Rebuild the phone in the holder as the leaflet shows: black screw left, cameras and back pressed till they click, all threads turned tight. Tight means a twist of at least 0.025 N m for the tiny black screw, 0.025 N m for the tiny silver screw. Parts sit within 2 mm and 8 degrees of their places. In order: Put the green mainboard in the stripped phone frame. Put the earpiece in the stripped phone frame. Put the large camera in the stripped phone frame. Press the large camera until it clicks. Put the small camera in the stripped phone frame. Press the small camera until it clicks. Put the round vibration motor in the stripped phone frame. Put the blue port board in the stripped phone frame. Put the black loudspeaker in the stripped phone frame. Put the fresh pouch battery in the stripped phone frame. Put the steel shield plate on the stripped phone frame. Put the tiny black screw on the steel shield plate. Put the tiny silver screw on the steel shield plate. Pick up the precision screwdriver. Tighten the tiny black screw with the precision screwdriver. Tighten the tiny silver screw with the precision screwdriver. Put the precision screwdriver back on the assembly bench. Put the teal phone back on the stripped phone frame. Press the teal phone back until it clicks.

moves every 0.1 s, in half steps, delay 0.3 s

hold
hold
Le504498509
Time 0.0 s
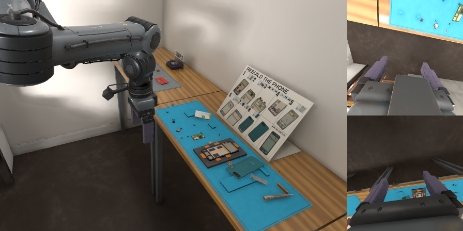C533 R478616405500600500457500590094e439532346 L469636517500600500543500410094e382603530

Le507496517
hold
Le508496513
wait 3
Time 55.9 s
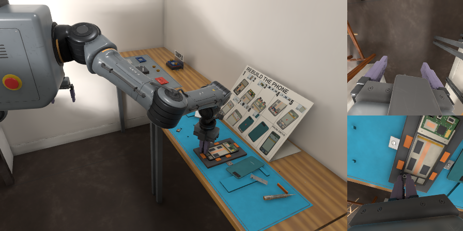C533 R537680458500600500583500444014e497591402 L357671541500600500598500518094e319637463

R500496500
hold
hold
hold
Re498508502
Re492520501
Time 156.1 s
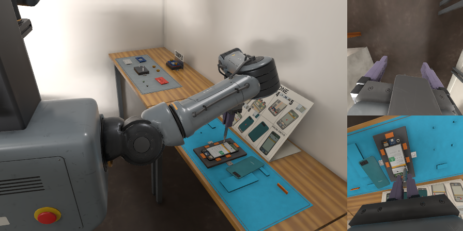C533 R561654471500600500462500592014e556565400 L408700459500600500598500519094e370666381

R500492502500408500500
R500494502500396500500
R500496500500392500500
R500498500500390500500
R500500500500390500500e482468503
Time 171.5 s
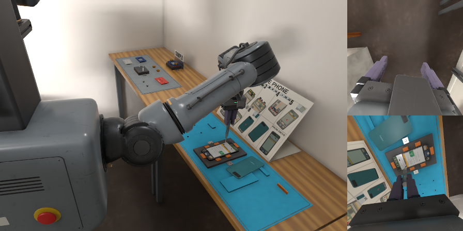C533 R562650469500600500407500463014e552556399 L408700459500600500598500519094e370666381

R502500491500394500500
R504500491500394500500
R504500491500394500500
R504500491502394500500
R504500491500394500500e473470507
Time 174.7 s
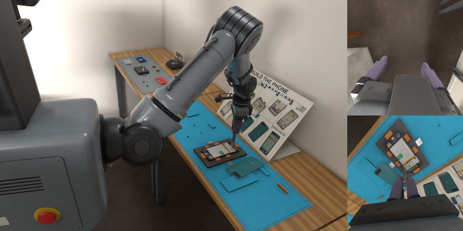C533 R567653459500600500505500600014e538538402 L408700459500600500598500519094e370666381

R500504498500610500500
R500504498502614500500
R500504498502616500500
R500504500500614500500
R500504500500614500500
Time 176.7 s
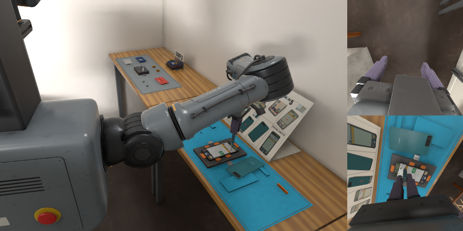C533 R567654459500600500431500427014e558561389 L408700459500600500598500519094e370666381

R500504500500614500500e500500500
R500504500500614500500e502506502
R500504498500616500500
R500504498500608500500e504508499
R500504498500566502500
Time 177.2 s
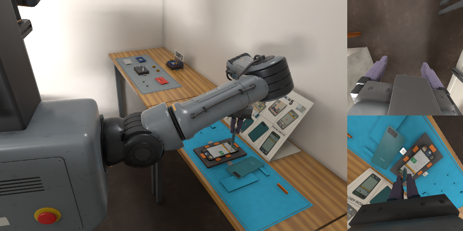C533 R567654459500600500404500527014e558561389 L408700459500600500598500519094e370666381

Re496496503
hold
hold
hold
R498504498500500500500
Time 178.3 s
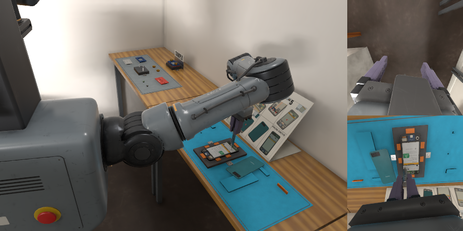C533 R567654459500600500446500584014e559562389 L408700459500600500598500519094e370666380

R502490500500408500500e482464503
R502496498500394500500e481464506
R500498500500392500500
R500498500500390500500
R500498500500390500500
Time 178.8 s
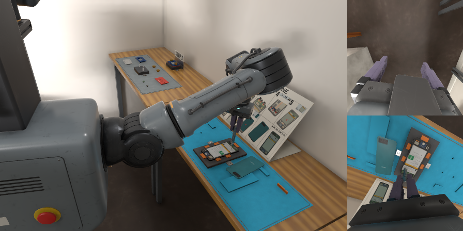C533 R567651459500600500409500542014e556556390 L408700459500600500598500519094e370666381

R500498500500390500500
R500498500500390500500e472466513
R500500500500392500500
R500500500500390500500
R500498500502390500500
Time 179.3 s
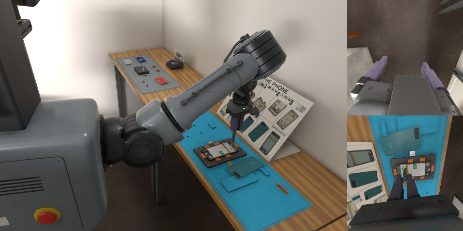C533 R567651459500600500419500441014e551548392 L408700459500600500598500519094e370666381

R500498502502390500500e469470518
R500500500500390500500
R500498500500390500500e477484517
R500498500500392500500e491496506
R502500500500390500500e500500500
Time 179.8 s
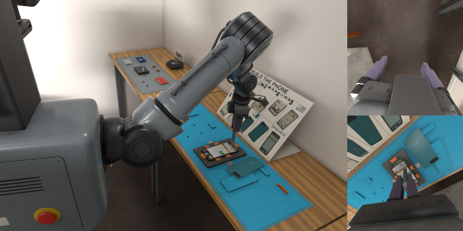C533 R567651459500600500512500401014e542540397 L408700459500600500598500519094e370666381

R502500500500390500500e500500502
R500500500500390500500e500500500
R500500500500390500500e502502500
R500500500500390500500e502502498
R500498500500390500500e496498503
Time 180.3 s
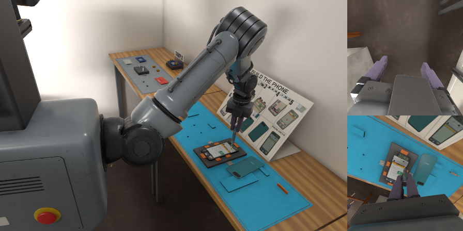C533 R567651459500600500592500462014e539537399 L408700459500600500598500519094e370666381

R500498500500390500500e496498503
R502500502500390500500e502500500
R500500500500392500500e504502497
R500500500500400500500e502500500
R500500500500412500500e500500500
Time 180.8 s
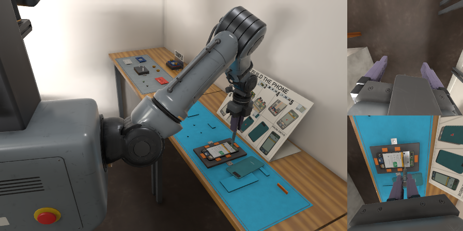C533 R567651459500600500578500562014e539537399 L407700459500600500598500519094e370666381

R500500500500434500500
R500500500500458500500
R500500500500480500500
hold
hold
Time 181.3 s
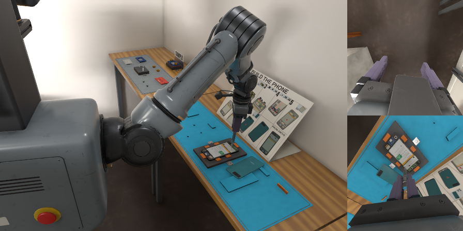C533 R567651459500600500510500599014e539537399 L408700459500600500598500519094e370666381

R500500500500500500500
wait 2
R500508500
R498514500
R498514500
R500508500
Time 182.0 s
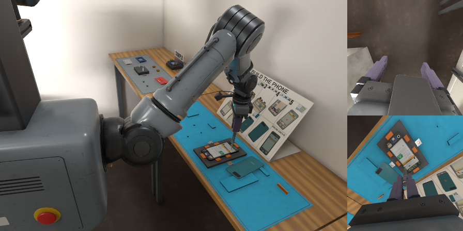C533 R567651459500600500505500600014e538537400 L408700459500600500598500519094e370666381

R500506500
R500506498500508500500
R500506498500548500500
R500506498500590500500
R500506498500610500500
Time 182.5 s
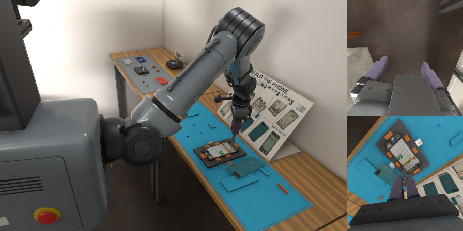C533 R567654459500600500506500600014e539538401 L408700459500600500598500519094e370666381

R500506498500614500500
R500506498500614500500
R500506498500616500500
R500506498500616500500
R500506498500614500500
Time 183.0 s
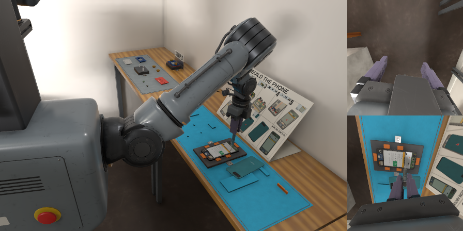C533 R567654459500600500581500558014e545543397 L408700459500600500598500519094e370666380

R500506498500614500500
R500506498500614500500
R500506498500616500500
R500506498500616500500
R498506498500614500500
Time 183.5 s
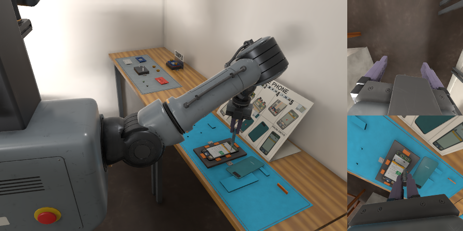C533 R567654459500600500589500455014e553551392 L408700459500600500598500519094e370666381

R498506498500614500500e515528491
R498506498500614500500e507516497
R500506498500614500500e504506497
R500506498500616500500e504508497
R498506498500616500500e502504500
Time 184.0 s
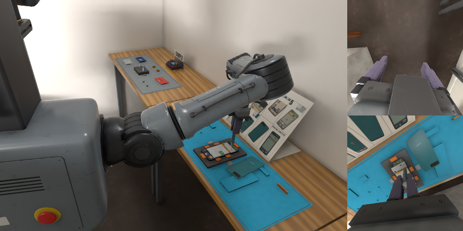C533 R567654459500600500501500400014e558560389 L408700459500600500598500519094e370666381

R498506498500614500500e502506500
R498506498500614500500e500500500
R498506498500616502500e498496500
R500506498500614502500e502504500
R498506498500614500500e502504500
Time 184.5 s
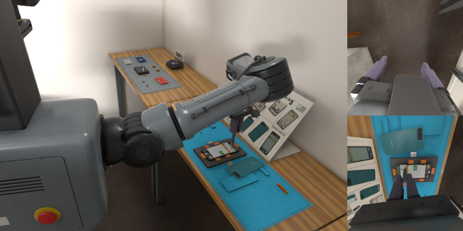C533 R567654459500600500412500453014e559561389 L408700459500600500598500519094e370666381

R498506498500614500500e502506500
R498506498500614502500e502506500
R500506500500606502500
R498506500500566500500
R498506498500524500500
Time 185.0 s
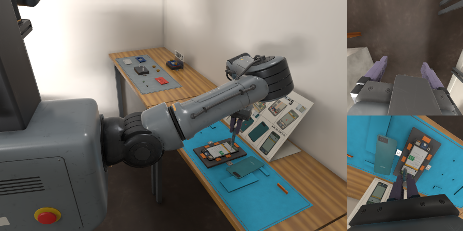C533 R567654459500600500417500556014e558561389 L408700459500600500598500519094e370666381

hold
hold
R498498498500486500500
R498490498500466500500
R500488500500436500500e488470502
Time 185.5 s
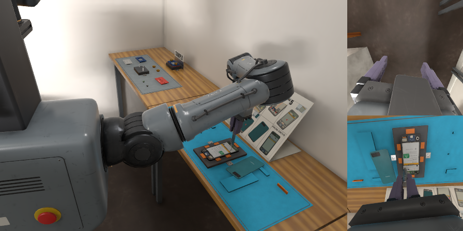C533 R567654459500600500446500584014e559563389 L408700459500600500598500519094e370666381

R500490502500408500500e483462507
R502494502500396500500e481464508
R500498500500392500500
R500498498500390500500
R500498500500390500500
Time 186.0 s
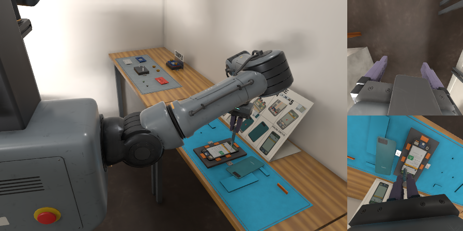C533 R567652459500600500409500542014e557558389 L408700459500600500598500519094e370666381

R502498500500390500500e476466513
R500498500500390500500
R500500500500390500500
R500500500500390500500e472470515
R500498502502390500500
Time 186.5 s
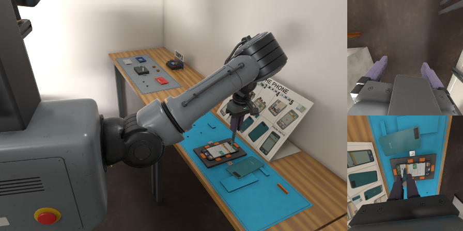C533 R567651459500600500419500441014e551549392 L408700459500600500598500519094e370666381

R500498500502390500500
R500500500500392500500
R500500500500390500500e468474522
R500500500500390500500e478484514
R500498500500390500500e493494503
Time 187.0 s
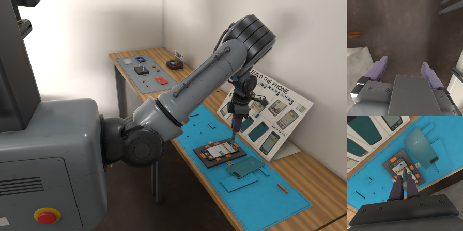C533 R567651459500600500512500401014e544541396 L408700459500600500598500519094e370666381

R502500500500390500500e500500500
R502500500500390500500e502500500
R500500500500390500500e500500500
R500498500500392500500e498498500
R500500500500390500500e500500500
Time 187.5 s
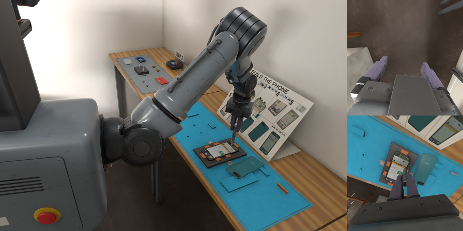C533 R567651459500600500592500462014e539538399 L408700459500600500598500519094e370666381

R500500500500390500500e502502498
R500500500500390500500e498500500
R500500500500392502500e496498503
R500500500500400500500e500500500
R502498502500412500500
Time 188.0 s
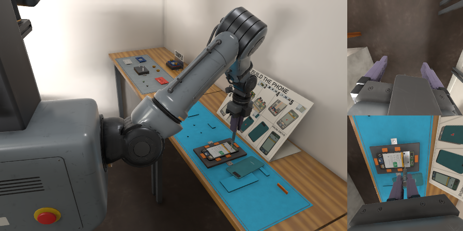C533 R567651459500600500579500562014e539538399 L408700459500600500598500519094e370666381

R500498502500434500500e491494508
R500500500500458500500
R500502500500480500500
R500500500500494500500
R500500500
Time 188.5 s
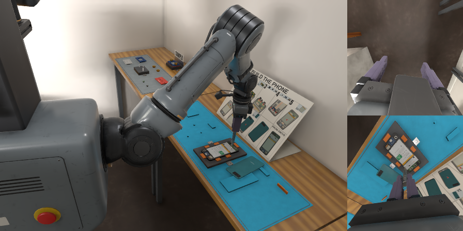C533 R567651459500600500510500599014e538537400 L407700459500600500598500519094e370666381

hold
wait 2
R500508500
R500514500
R500512500
R500508500
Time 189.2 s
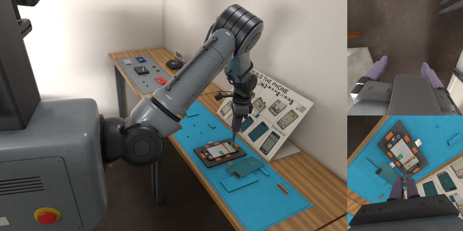C533 R567651459500600500505500600014e537536400 L408700459500600500598500519094e370666381

R500506500
R500506498500508500500
R498506498500548500500
R498506498500590500500
R500506498500610500500
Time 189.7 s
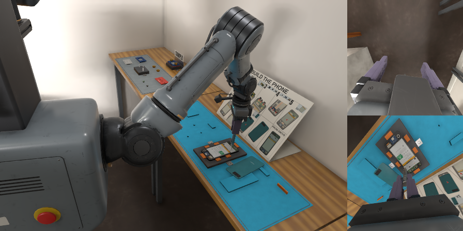C533 R567654459500600500505500600014e538538401 L408700459500600500598500519094e370666381

R500506498500614500500
R500506498500614500500
R500506498502614500500
R500506498502616500500
R500506498500616500500
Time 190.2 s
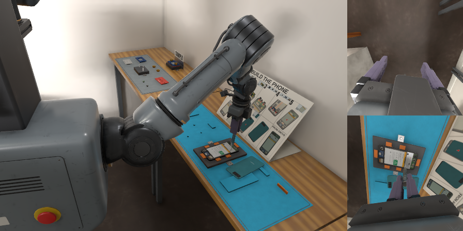C533 R567654459500600500574500567014e545542397 L408700459500600500598500519094e370666381

R500506498500614500500
R500506498500614500500
R500506498500616500500
R500506498500616500500
R500506498500614500500
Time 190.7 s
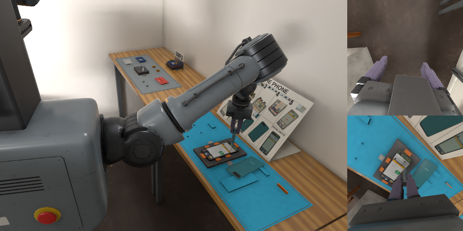C533 R567654459500600500594500465014e553551392 L408700459500600500598500519094e370666381

R500506498500614500500
R500506498500614500500e508520499
R500506498500614500500e504510499
R500506498500616500500e502504502
R500506498500616500500e498498502
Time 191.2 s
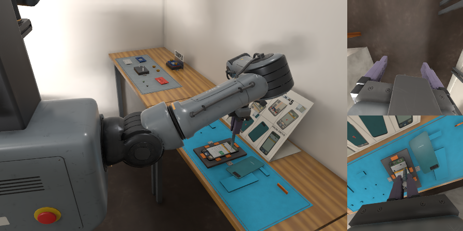C533 R567654459500600500512500401014e558561389 L408700459500600500598500519094e370666381

R500508498500614500500e500502502
R500506498500614500500e500502502
R500506498500614502500e502506500
R500508498500614502500e502506500
R498508498500616500500e500502502
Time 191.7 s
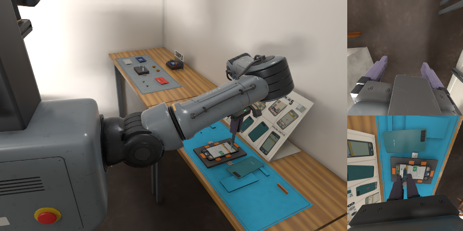C533 R567654459500600500417500444014e558561389 L408700459500600500598500519094e370666381

R498508498500616500500e502506502
R498508498500614500500e506516499
R500506498500606500500e504508499
R500506498500566502500
R500508498500524500500
